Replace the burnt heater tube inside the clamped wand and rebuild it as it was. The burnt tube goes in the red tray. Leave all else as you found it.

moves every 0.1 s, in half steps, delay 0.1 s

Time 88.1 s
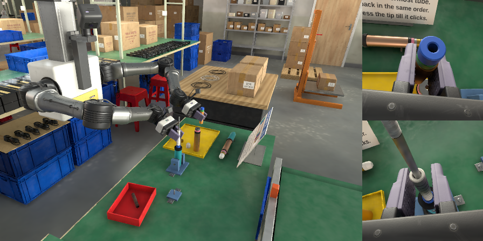C526 R500645504574542448443500418028e420600465 L531639545578542453448500414018e476597643

hold
R499500502
R487498508
R473494518
R450486533
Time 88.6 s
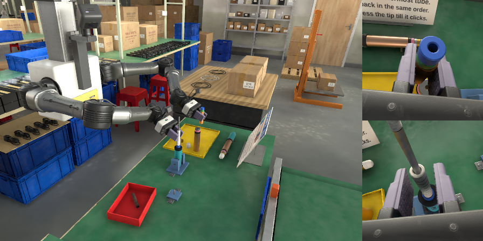C526 R497645506574542448443500418029e420600464 L531639545578542453448500414018e476597643

R436478546500500500540
R442462542500500500540
R458444532500500500540
R474416521499500502540e498444503
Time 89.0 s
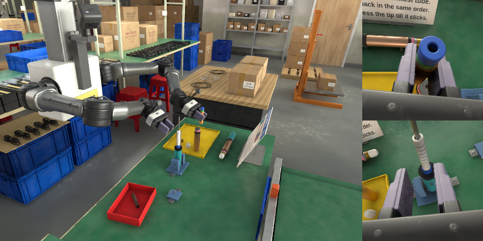C526 R486639513575542448443501418029e420598465 L531639545577542453448500414018e476597643

R483394517499500502540
R487380515500500500540
R487380515500500500540
R488378514500500500533
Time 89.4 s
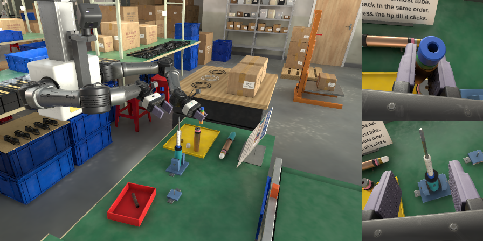C526 R482617517575542448443500418065e419586465 L531639545578542453448500414018e476597643

R488380514e481414514
R488378514e472398519
R487378515e463388525
R487384515e464404524
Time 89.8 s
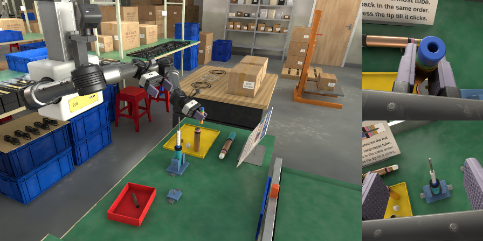C526 R480592520575542448443500418094e415568468 L531639545578542453448500414018e476597643

R486394513e469430520
R490420510
R495448507
R498476503
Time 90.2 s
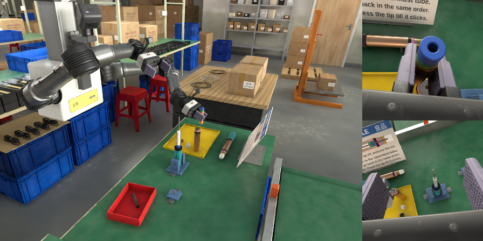C526 R477572522574542449443500418094e409552472 L531639545578542453448500414018e476597643

hold
hold
hold
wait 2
R500492500e502492501 L500492500e500496500
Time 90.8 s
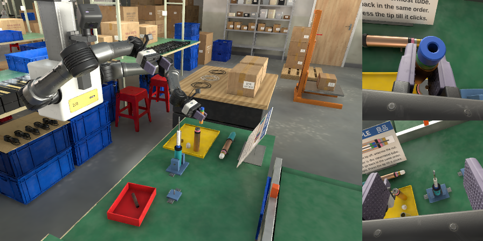C526 R477570523575542449443500418094e408551472 L531639545578542453448500414018e476597643

R500480500e502480501 L500480500e500484500
R500466500e502466501 L500466500e500466500
R501456498e499456502 L500456500e500456500
R500444500e498452503 L500444500e499450502
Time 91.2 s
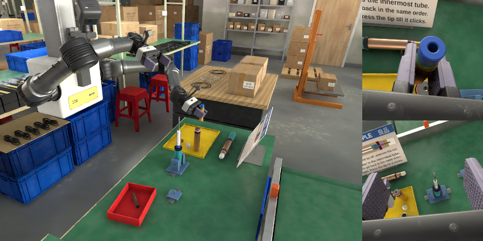C526 R477564523575542448443500418094e408545472 L531633545578542453448500414018e476591643

R500448500e499454502 L500448500e499452502
R500456500e502456501 L500456500e500456500
R500458500e502456501 L500458500e500456500
R500456500e500456500 L500456500e500456500
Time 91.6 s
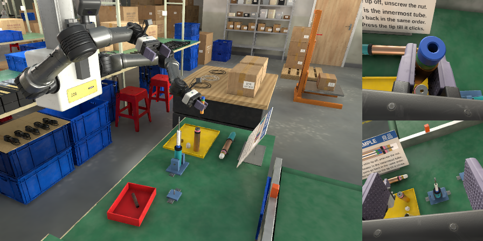C526 R477554523575542448443500418094e408537472 L531624545578542453448500414018e476584643

R500458500e500456500 L500456500e500456500
R500456500e500456500 L500456500e500456500
R500456500e500456500 L500456500e500456500
R500456500e502456501 L500456500e500456500
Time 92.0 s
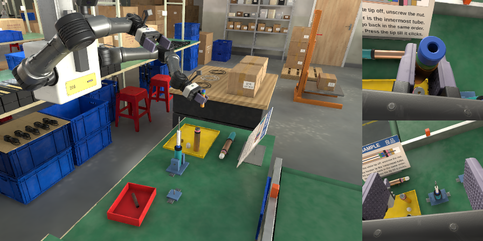C526 R477545523575542449443500418094e408528472 L531614545578542453448500414018e476574643

R500456500e502456501 L500456500e500456500
R500462500e502458501 L500462500e500458500
R500472500e503464499 L500472500e501466498
R500486500
